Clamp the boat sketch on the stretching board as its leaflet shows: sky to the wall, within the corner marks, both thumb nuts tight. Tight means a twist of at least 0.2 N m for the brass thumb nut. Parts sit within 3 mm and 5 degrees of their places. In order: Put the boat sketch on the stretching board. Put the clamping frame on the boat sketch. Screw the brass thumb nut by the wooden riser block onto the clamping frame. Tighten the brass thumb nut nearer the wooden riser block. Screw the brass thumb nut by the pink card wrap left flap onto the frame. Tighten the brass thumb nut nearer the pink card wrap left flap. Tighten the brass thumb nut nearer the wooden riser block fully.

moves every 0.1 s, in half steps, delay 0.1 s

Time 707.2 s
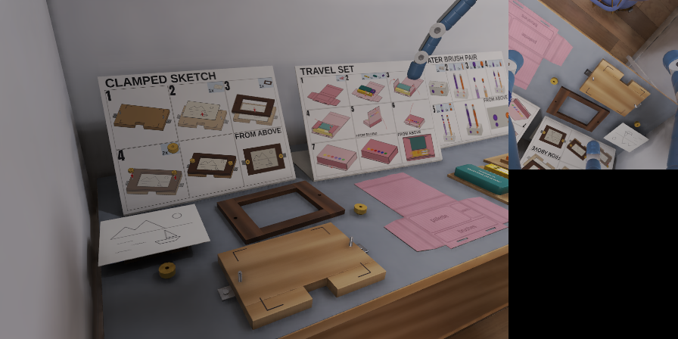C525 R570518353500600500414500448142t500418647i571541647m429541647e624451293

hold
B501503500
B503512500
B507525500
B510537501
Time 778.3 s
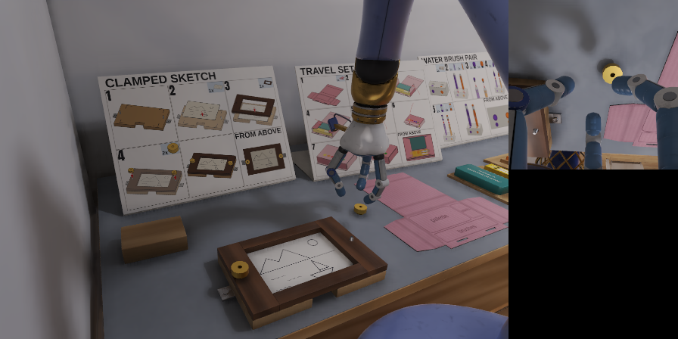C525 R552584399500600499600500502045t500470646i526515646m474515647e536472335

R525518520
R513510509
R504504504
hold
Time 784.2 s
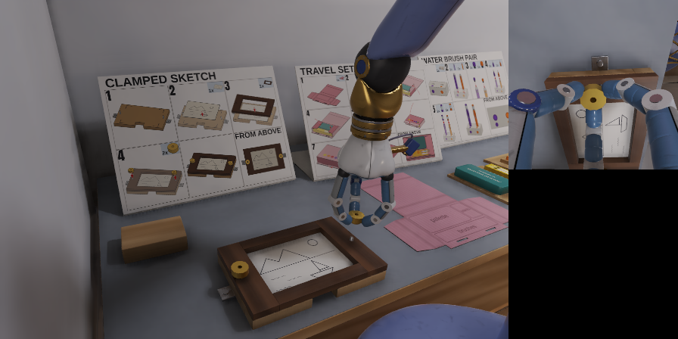C525 R543581371500600500489500401021t500481646i517509646m486509646e564458321

Rt500510496i485493493m513492493
Rt500508496i488495494m510493494
hold
R500502500i488494494
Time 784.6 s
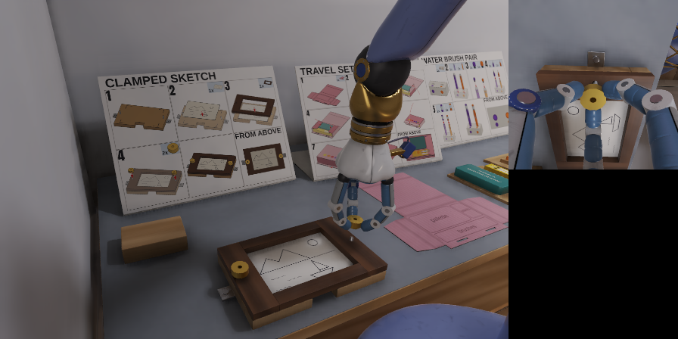C525 R542581369499600500494500400021t500481646i516509646m485508646e564457321

R500508497
R497514494
R497518494
R498520496501500499500
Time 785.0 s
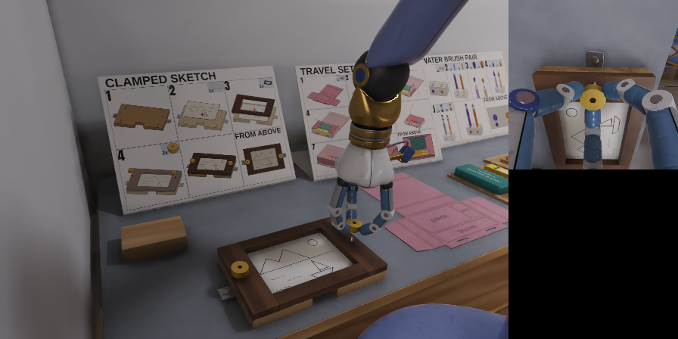C525 R542583369499600500494500400021t500480646i516510646m485508646e564458322

R500518497
R499516499
hold
R500502500t500509496i489493494m513494494
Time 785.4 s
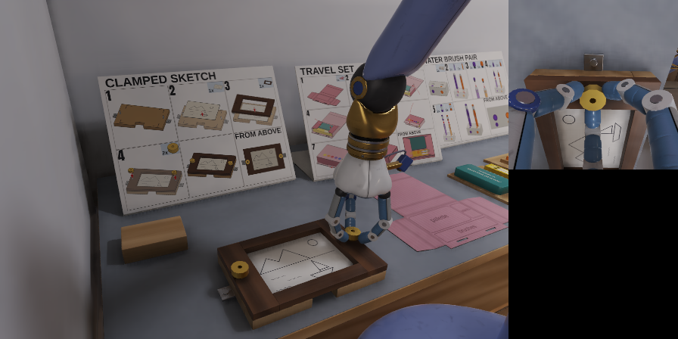C525 R542587368500600500494500400021t500481645i516509646m485508646e563459325

Rt500511496i487492493m515493493
Rt500512495i485491492m516492491
R500502500500506500500t500513495i484490492m517491491
R500502500500546500500
R500502500499590501500
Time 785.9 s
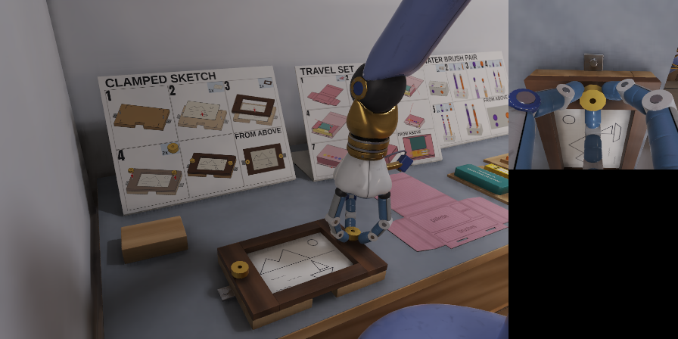C525 R542587368500600500493500400021t500481646i516509646m485508646e563459325

R500502500499612501500
R500502500500616500500e473500494
R501502499500618500500
R501502499499618501500
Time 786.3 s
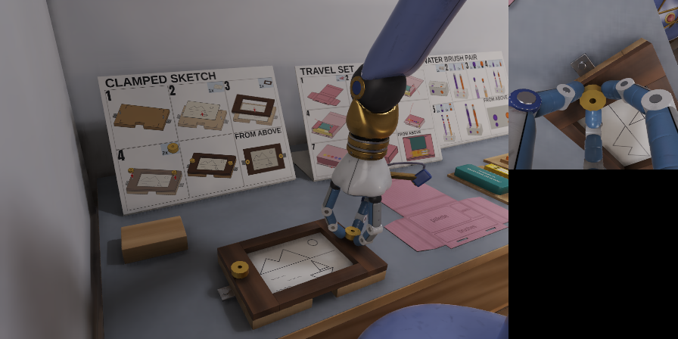C525 R542587369500600500429500429021t500481646i516508646m485509646e559459324

R501502499499618501500
R501502499499618501500
R501502499500618500500
R500502497499618501500
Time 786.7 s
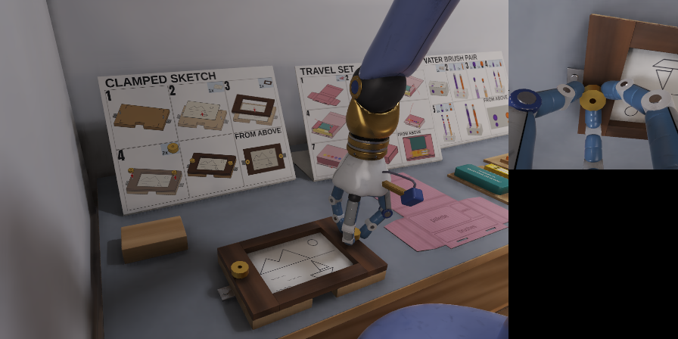C525 R542587369500600500400500505021t500481646i516509646m485509646e555459322

R500502497499618501500
R500502497499618501500
R500502497500618500500
R500502497500618500500
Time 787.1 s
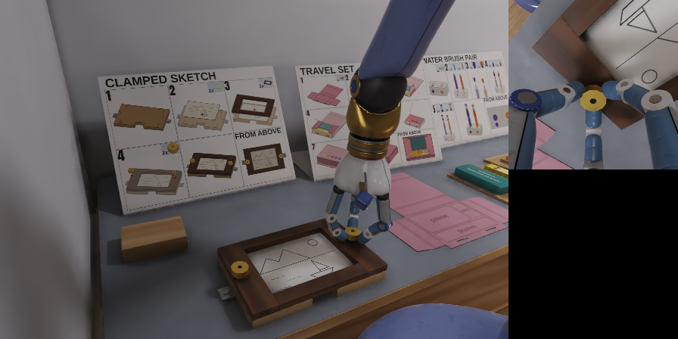C525 R542587369500600500437499578020t500481646i516509646m485509646e551459321

R500502497499618501500
R499502499499618501500t500512494i483491490m516489490e467506494
R499502499499618501500
R499502499500618500500
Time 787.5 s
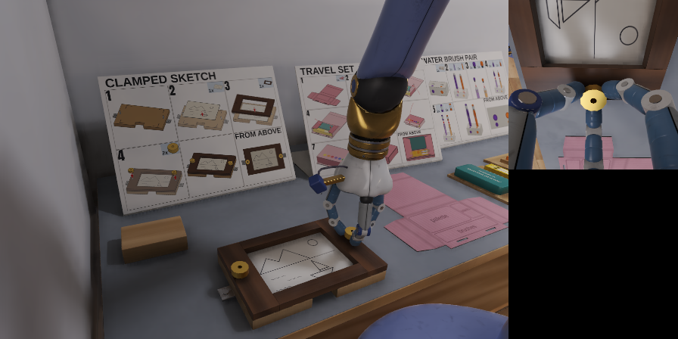C525 R542587369500600500516500599020t500482646i516509646m485509646e546460320

R499502499500618500500
R499502499500616500500
R499500499500616500500
R500500500500618500500
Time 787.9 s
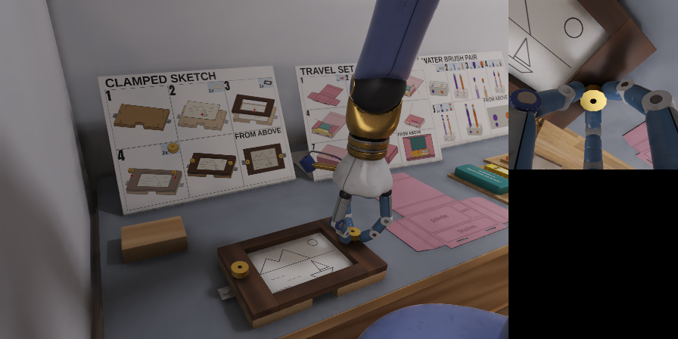C525 R542587368500600500584500554020t500482646i516510646m485509646e540461318

R500502500501618501500
R500502500501616501500
R500500500500616500500
R500500500500616500500
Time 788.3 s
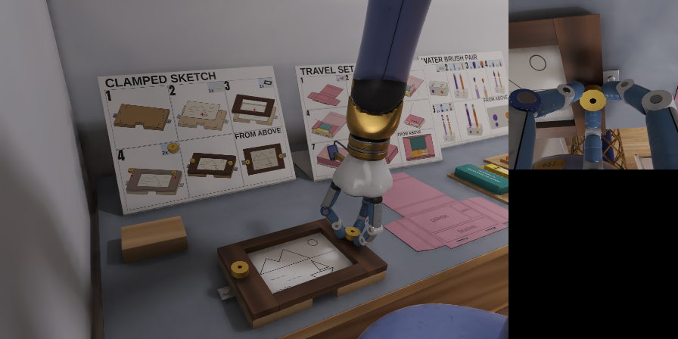C525 R542587368499600500596501474020t500481646i516509646m485508646e533463316

R500500500500616500500i484491492
R500500500500616500500
R500500500500616500500e443532488
R500502500500612500500t500510496i488494494m513493494
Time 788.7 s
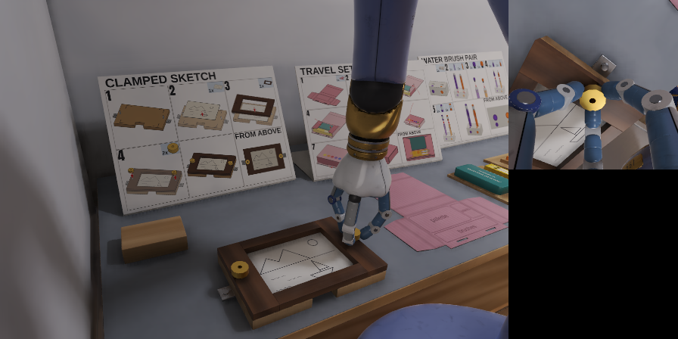C525 R542587368500600500545500410021t500481646i516509646m485508646e524467314

R501502501500592500500t500503499i496498498m505498498
R503500500500568500500t500499500i501500500m499500500
R503500500500538500500t500499500i501500500m499500500
Rt500498500i501501500m499500500
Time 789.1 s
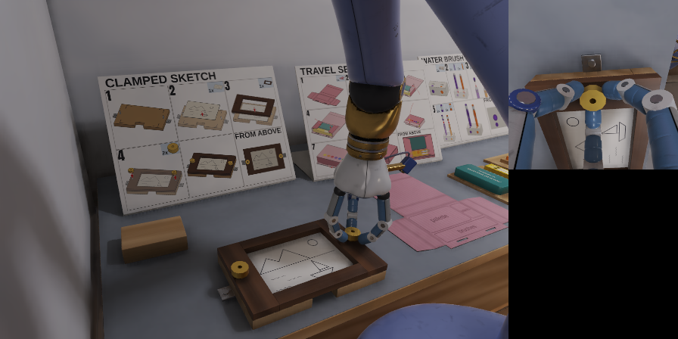C525 R542587368500600500479500402023t500480646i517510646m484509647e515473312

Rt500498500i502502500m499500500
Rt500497500i503502500m498501499
R500500500m498501499
Rt500499500
